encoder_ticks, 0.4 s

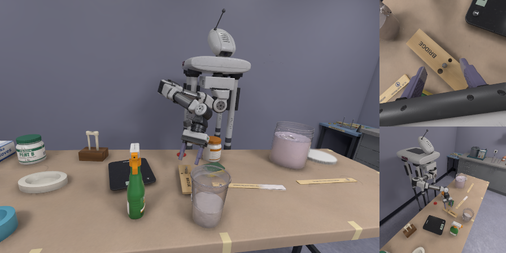R joints 87 105 -96 122 -113 68 80, 707 -251 81, 44 -32 -84, -59 -81 0, 66. Torso joints 672. Base. Camera 1374 -362 421, -95 15 -28, 14 99 6
3033,3243,958,3435,762,2824,2953,66,672,0,0,2048

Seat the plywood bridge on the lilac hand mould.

3016,3213,918,3412,718,2807,2955,58,672,0,0,2048
